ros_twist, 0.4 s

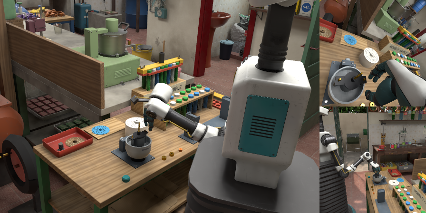R 406 -394 168, 0 -2 -100, 51 -86 1, 27, tips 15 26 124, 24 68 126, 6 68 125, -10 41 64, -22 40 58. Base. Camera 47 845 881, 22 -87 -43, -96 -28 6

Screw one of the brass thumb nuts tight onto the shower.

twist: {linear: {x: -0.167, y: -0.096, z: -0.200}, angular: {x: 0.00, y: -0.01, z: -0.40}}
gripper: {position: 0.027}
thumb: {thumb_x: 0.000, thumb_y: 0.000, thumb_z: 0.000}
index: {index_x: 0.000, index_y: 0.000, index_z: 0.000}
middle: {middle_x: 0.000, middle_y: 0.000, middle_z: 0.000}
ring: {ring_x: 0.000, ring_y: 0.000, ring_z: 0.000}
little: {little_x: 0.001, little_y: -0.001, little_z: 0.002}
cmd_vel: {linear: {x: 0.000, y: 0.000}, angular: {z: 0.000}}
